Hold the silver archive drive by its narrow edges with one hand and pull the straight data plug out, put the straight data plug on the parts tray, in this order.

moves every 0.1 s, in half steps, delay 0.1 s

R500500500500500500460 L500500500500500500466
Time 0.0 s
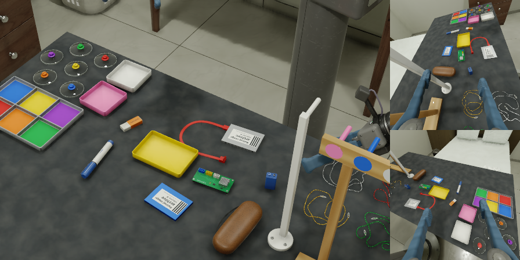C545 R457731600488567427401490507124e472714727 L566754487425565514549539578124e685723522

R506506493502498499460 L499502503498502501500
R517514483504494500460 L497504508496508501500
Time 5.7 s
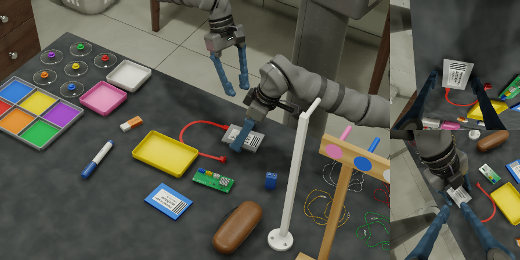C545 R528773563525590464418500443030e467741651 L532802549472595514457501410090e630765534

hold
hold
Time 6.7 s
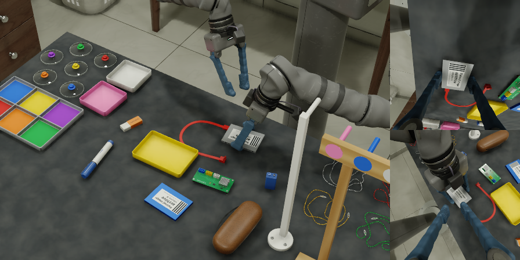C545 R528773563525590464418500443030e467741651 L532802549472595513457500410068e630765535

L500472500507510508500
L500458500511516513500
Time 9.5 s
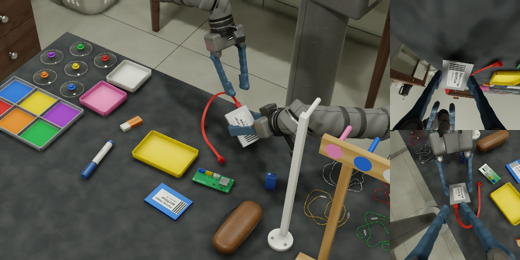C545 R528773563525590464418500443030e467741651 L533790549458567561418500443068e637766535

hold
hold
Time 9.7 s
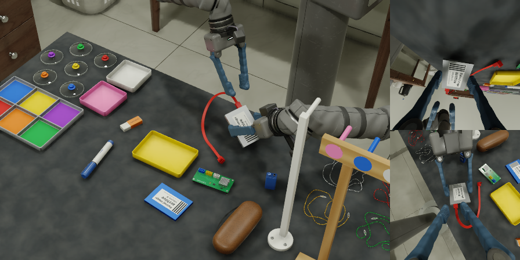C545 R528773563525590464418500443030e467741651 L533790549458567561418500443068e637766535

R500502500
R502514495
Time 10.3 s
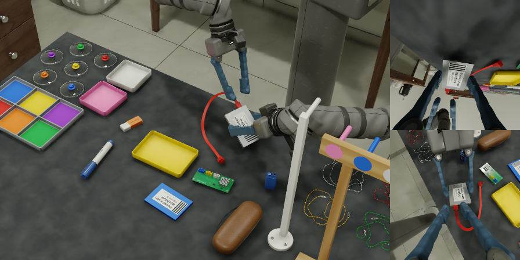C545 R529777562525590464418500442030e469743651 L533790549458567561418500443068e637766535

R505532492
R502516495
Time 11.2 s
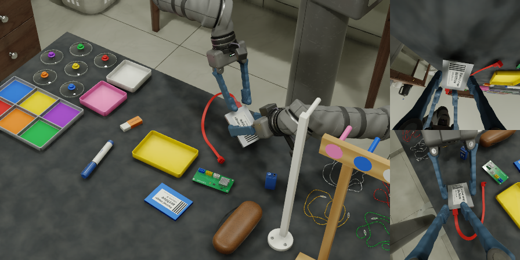C545 R530784560526590464418500443030e471746652 L533790549458567561418500443068e637766535

hold
hold
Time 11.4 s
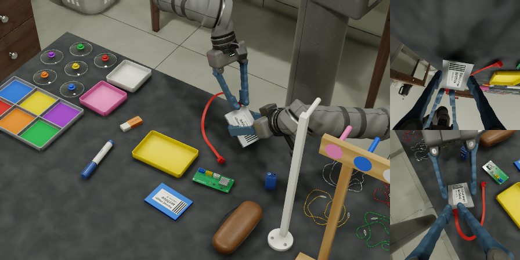C545 R530784560526590464418500443013e471746652 L533790549458567561418500443068e637766535

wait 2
R499498503
R496496506
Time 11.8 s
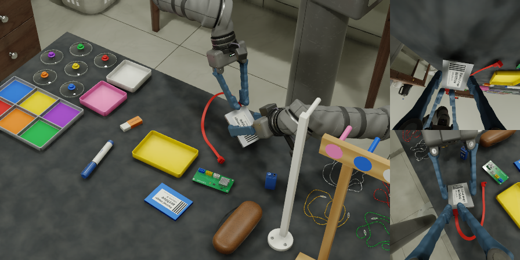C545 R530784560526590464418500443012e471746652 L533790549458567561418500443068e637766536

R493492509
R489490515
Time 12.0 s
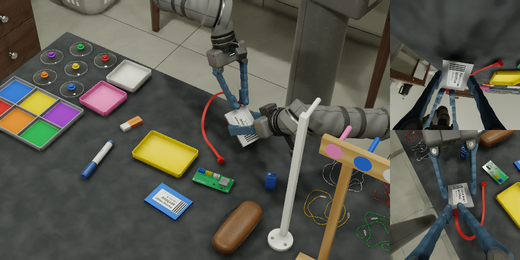C545 R530783560526589464418500443012e471746652 L533790549457566561418500443068e637766536

R486486520
R481484524
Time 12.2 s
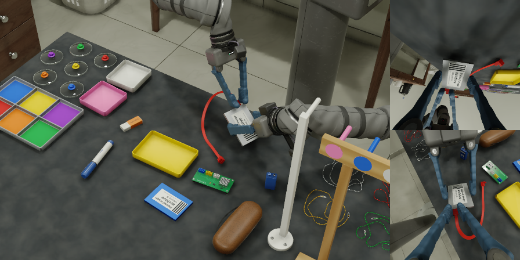C545 R529783561526589463418500442012e470746654 L532790549457566562418500443068e637766536

R483484523
R489488517
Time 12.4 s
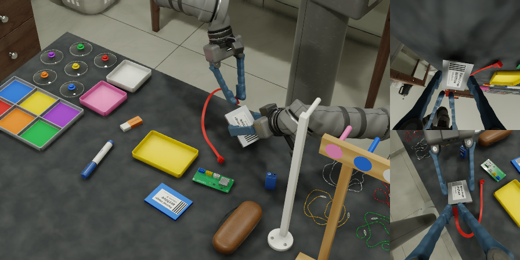C545 R527781563526590464418500443012e469745655 L533790549458567561418500443068e637766536

R493492509
R496496506
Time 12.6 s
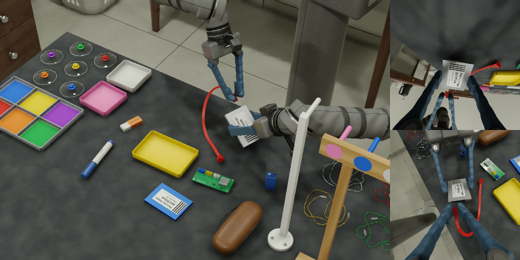C545 R526780565526590464418500443012e468744656 L533790549458567561418500443068e637766535

hold
hold
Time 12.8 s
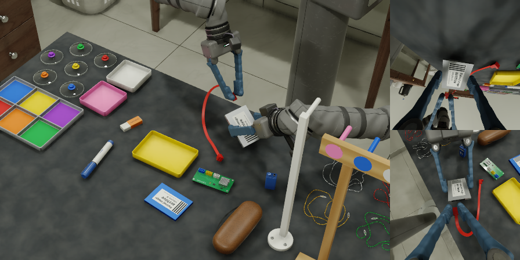C545 R526780565526590464418500443012e468744657 L533790549458567561418500443068e637766535

hold
hold
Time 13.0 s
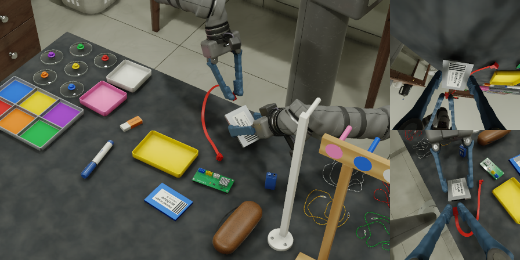C545 R526780565526590464418500443012e468744657 L533790549458567561418500443068e637766535

hold
hold
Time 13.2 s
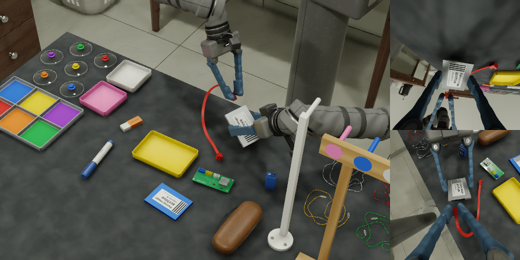C545 R526780565526590464418500443012e468744657 L533790549458567561418500443068e637766535

hold
hold
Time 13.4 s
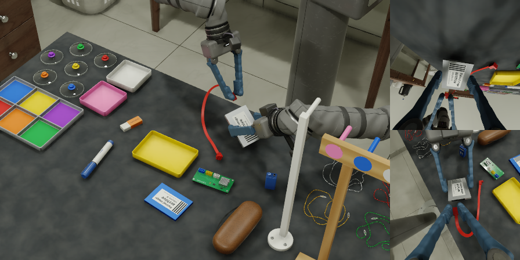C545 R526780565526590464418500443012e468744657 L533790549458567561418500443068e637766535

hold
hold
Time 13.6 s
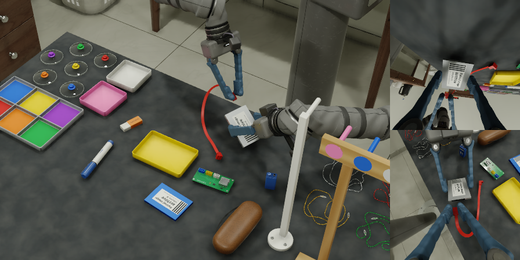C545 R526780565526590464418500443012e468744657 L533790549458567561418500443068e637766535

hold
hold
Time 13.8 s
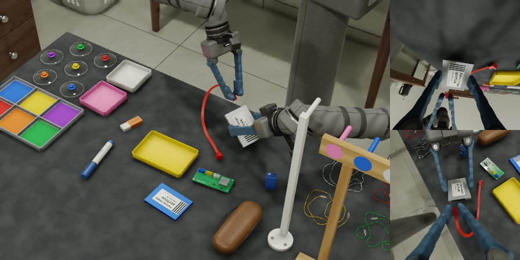C545 R526780565526590464418500443012e468744657 L533790549458567561418500443068e637766535

R495500493500506500500 L500502500499496498500
R487502488500512500500 L498504501495492493500
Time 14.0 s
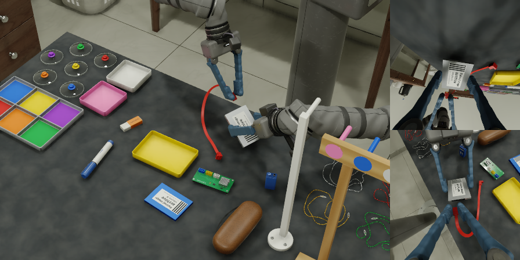C545 R526780565526590464418500443012e468744657 L533790549457567561418500443068e637766536

R476504477500524500500e509512495 L498506501489486489500
R465506468498534501500e510512492 L498508501485480484500
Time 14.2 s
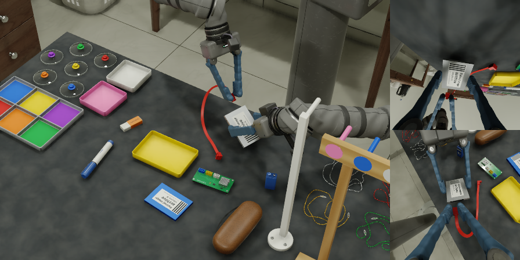C545 R525780564524590463416501446012e468744657 L533791549457569559419501441068e638766536

R459508460498542501500e503500486 L498510501482474481500
R454510458499546503500e491480482 L498512501481472477500
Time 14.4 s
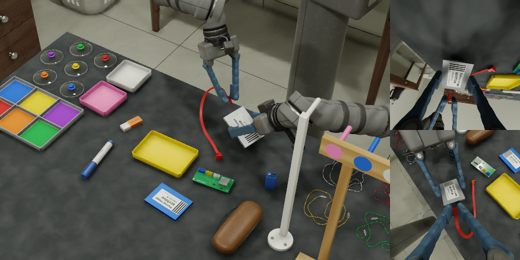C545 R522781561520590460411501455012e469745656 L533791549457573553423502436068e638766535

R451510456499548503500e484468476 L497510499481470477500
R451510456498548501500e484462474 L499510498481470477500
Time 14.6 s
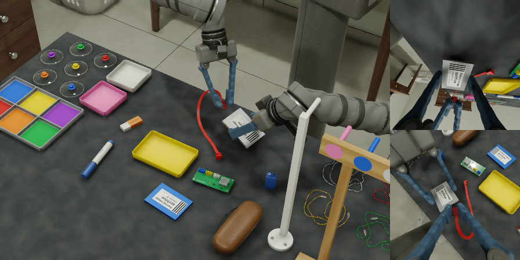C545 R518782557514590458405500468012e468744655 L532792549458579545429503429068e638766535

R451508456498548501500e484460470 L500510500481470477500
R451510456498548501500e487458466 L500512500481472477500
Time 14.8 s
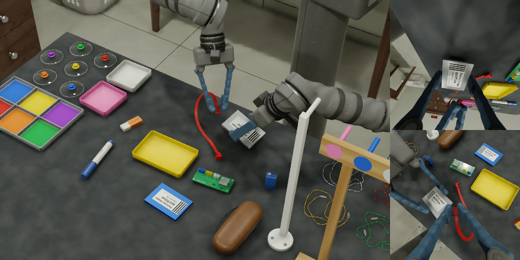C545 R513783552506589456401500486012e466739651 L532793549461585534438503421068e637764533

R451510456498548501500e488456462 L500518500481472477500
R454510458498548501500e491456459 L499526498481472477500
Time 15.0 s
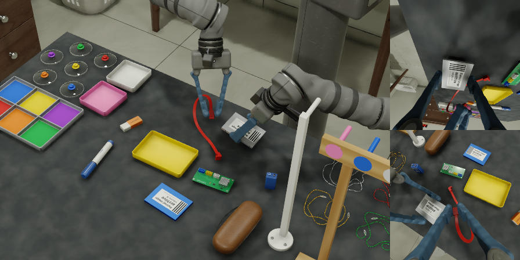C545 R509783549501589455400499497012e466737650 L532794549463589528444503418068e636764533

R452512458498548501500e494456455 L500534500484476480500
R452514458498546501500e498456454 L500536500486482486500
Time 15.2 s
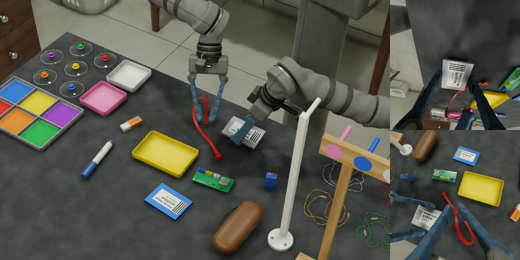C545 R504785545493589455401499515012e465732644 L532798549468593518452501412068e632763532

R452516458498546501500e502456450 L500530500493490492500
R452516458498548501500e505456447 L500520500496494495500
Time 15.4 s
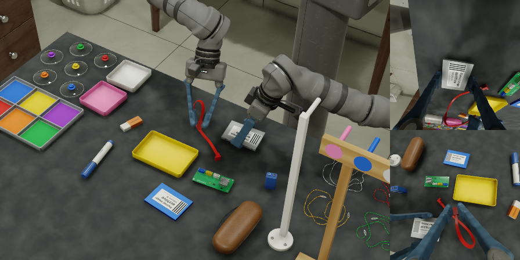C545 R501786542488589456403500525012e465730642 L532800549470594515455500411068e631764533

R452516458498548501500e509456443
R452516458500548500500e514456441 L500504500
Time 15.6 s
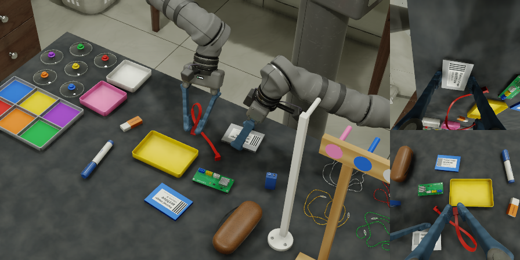C545 R497787538482589458408500539012e465726638 L532802549471595514457500410068e631764533

R452518458500548500500e518456440
R452518458498546501500e522458438
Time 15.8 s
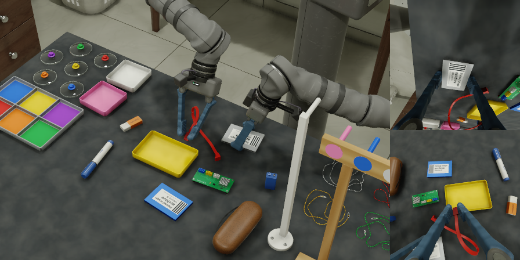C545 R493789535476589461414500552012e466722633 L532802549472595513457500410068e630764533

R454516462498546501500e527462441
R457514465498542501500e528470444
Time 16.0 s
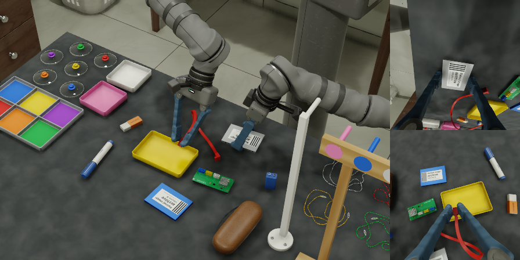C545 R489791531470589464423500563012e468719627 L532802549472595513457500410068e630764533

R467512470498534501500e525478454
R476508477498524501500e521484466
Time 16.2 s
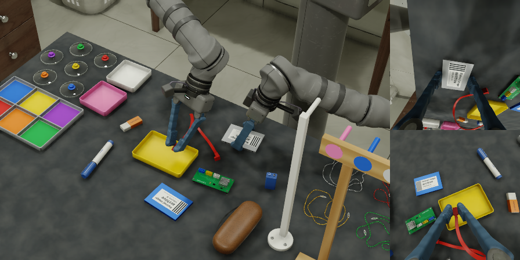C545 R485792528466588468431500573012e470716622 L532802549472595513457500410068e630764534

R487504488500514500500
hold
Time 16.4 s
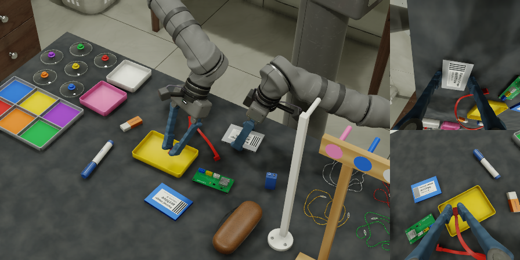C545 R483793526464588470437500577012e472714619 L532802549472595513457500410068e630764534

hold
hold
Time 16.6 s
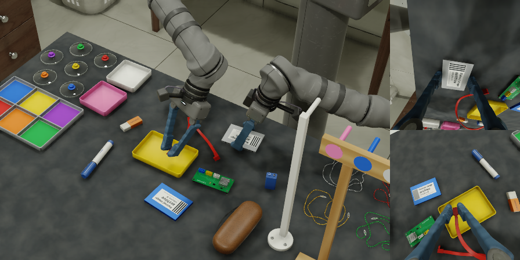C545 R483793526464588471438500578012e473714618 L532802549472595514457500410068e630764533

hold
hold
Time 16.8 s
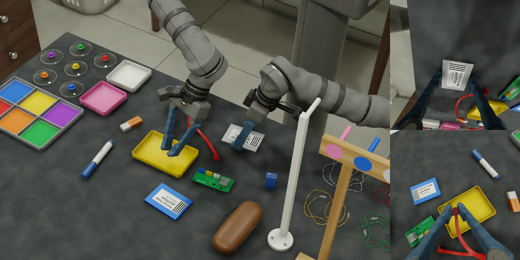C545 R483793526464588471438500578012e473714618 L532802549472595514457500410068e630764534

hold
hold
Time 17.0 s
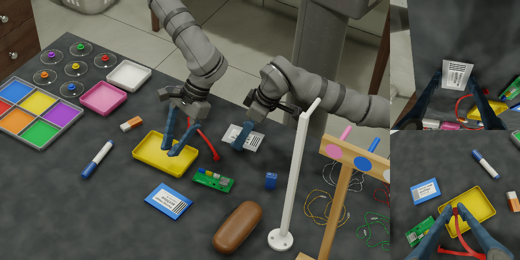C545 R483793526464588471438500578012e473714618 L532802549472595514457500410068e630764534

hold
R500504500500496500500 L500500500500500500521
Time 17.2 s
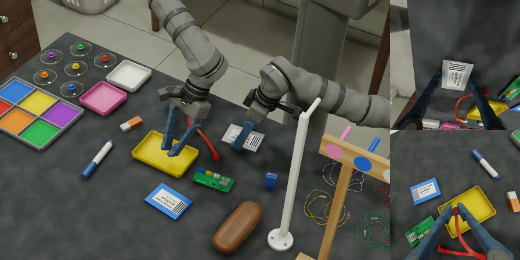C545 R483793526464588471438500578012e473714618 L532802549472595514457500410068e630764534

R499506498500490500500e496492501
R500512496500482500500e493488505
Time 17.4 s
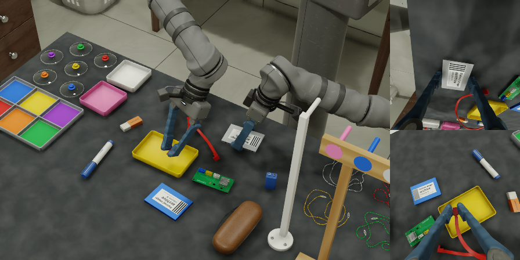C545 R483793526464588470436500577012e473714618 L532802549472595513457500410068e630764534

R500516494500474500500e489492511
R502522493500468500500
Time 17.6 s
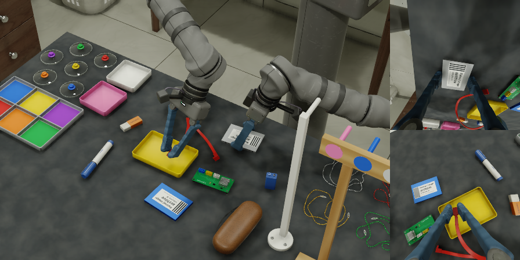C545 R483794525466588468431500572012e472712619 L532802549472595514457500410077e630764534

R502522493500464500500 L500498500
R502522493500464500500 L502488499
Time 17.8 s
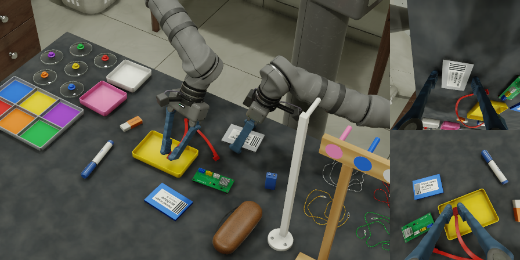C545 R483796525469588465426500567012e471713619 L532802549472595514457500410090e630764534

R502520493500466500500 L504474499e497492493
R500516496497474499500 L510450498
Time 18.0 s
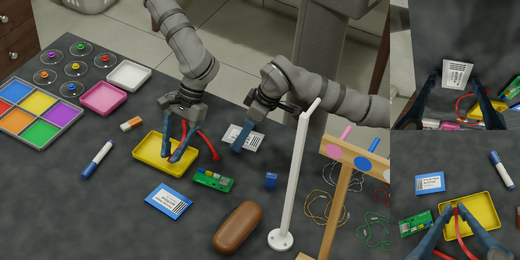C545 R483798524472588462419499558012e471714621 L532801549472595514457500410090e630764533

R500512496497482499500 L519432499
L534420500
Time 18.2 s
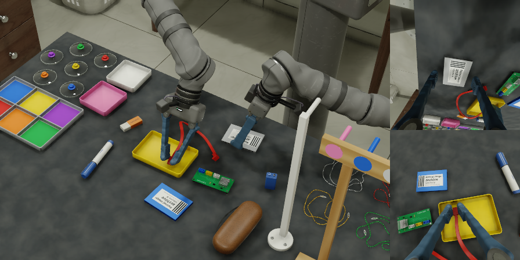C545 R483799524476588460415500552012e470715623 L533796549471595513457500410090e630763532

R502504499500496500500 L548420501
R500500500 L556422502e534452455
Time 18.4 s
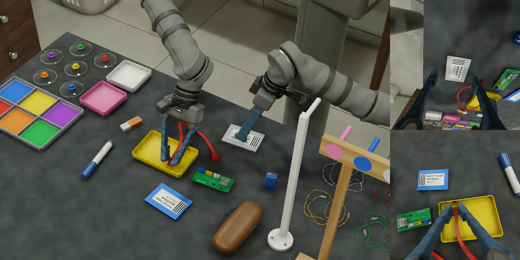C545 R483800523477588459413500550012e469716624 L537788549471595513457499410090e632757526

L559428503
L550444502
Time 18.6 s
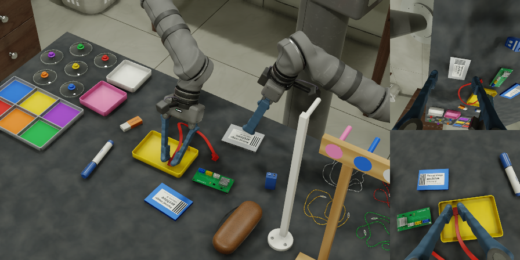C545 R483800523477588459413500549012e469716624 L543781549471595513457499410090e636753522

R500500500 L537460501
L520478501
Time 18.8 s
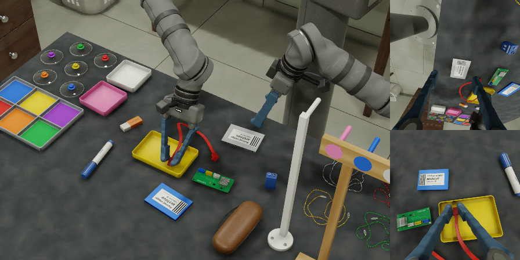C545 R483800523477588459413500549012e469716624 L546778549471595513457499410090e637751521

hold
hold
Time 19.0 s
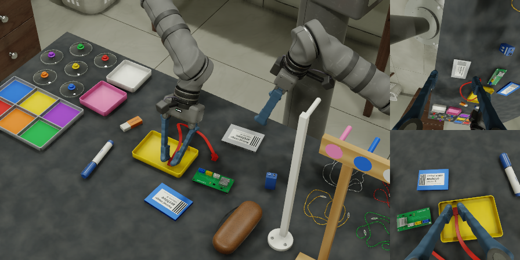C545 R483800523477588459413500549012e469716624 L547776549471595513457499410090e639749519

hold
hold
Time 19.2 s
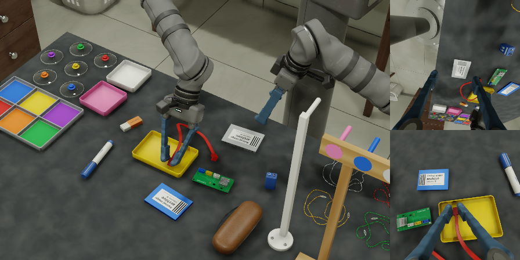C545 R483800523477588459413500549012e469716623 L547776549471595513457500410090e639749519

hold
hold
